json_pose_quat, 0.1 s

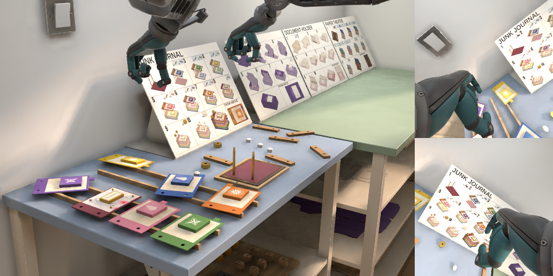R 300 -229 239, 1 0 -100, 100 0 1, 17, tips 17 25 106, 17 69 107, 6 44 74, -10 40 66. L 298 159 240, 0 0 -100, -100 0 0, 32, tips 15 -15 109, 15 -79 109, 6 -44 74, -10 -40 66. Base. Camera -504 991 496, 58 -75 -32, -79 -61 0
{"right": {"position": [0.300, -0.229, 0.239], "rotation": [0.003, 0.707, 0.707, 0.003], "gripper": 0.017, "thumb": [0.017, 0.025, 0.106], "index": [0.017, 0.069, 0.107], "middle": [0.006, 0.044, 0.074], "ring": [-0.010, 0.040, 0.066]}, "left": {"position": [0.298, 0.159, 0.240], "rotation": [0.003, 0.707, -0.707, 0.000], "gripper": 0.032, "thumb": [0.015, -0.015, 0.109], "index": [0.015, -0.079, 0.109], "middle": [0.006, -0.044, 0.074], "ring": [-0.010, -0.040, 0.066]}, "base": [0.000, 0.000, 0.000]}

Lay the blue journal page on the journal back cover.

{"right": {"position": [0.301, -0.229, 0.239], "rotation": [0.003, 0.707, 0.707, 0.002], "middle": [0.006, 0.043, 0.074], "ring": [-0.010, 0.040, 0.067]}, "left": {"position": [0.299, 0.159, 0.241], "rotation": [0.003, 0.707, -0.707, 0.001]}, "base": [-0.002, 0.023, -0.080]}
